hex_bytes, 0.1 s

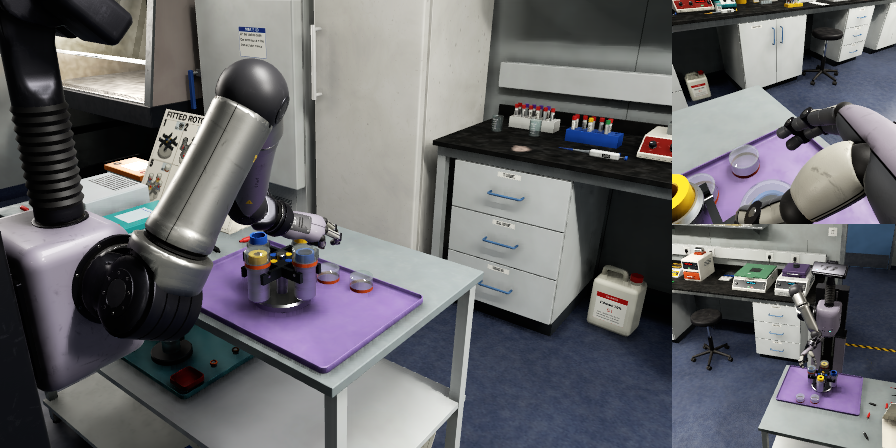R -43 461 1062, 7 69 72, 99 2 -12, 64, tips 12 1 104, 20 78 105, 5 77 105, -8 34 55. Base. Camera 627, 0 38 93, 100 0 0

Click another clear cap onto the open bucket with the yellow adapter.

8118C083089E81B76F341800800800800800800800800800800800800800800800
